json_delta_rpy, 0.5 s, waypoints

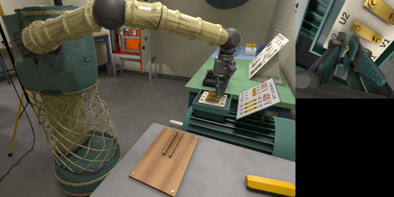R 944 69 88, 0 0 -100, -98 -20 0, 8. Base. Camera 978 -737 420, -41 79 -44, 89 45 -3

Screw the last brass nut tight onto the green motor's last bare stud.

{"arm": {"position": {"x": 0.2, "y": -0.1, "z": 0.6}, "rotation": {"roll": 0.0, "pitch": -0.1, "yaw": -25.2}, "grip": 0.21}}
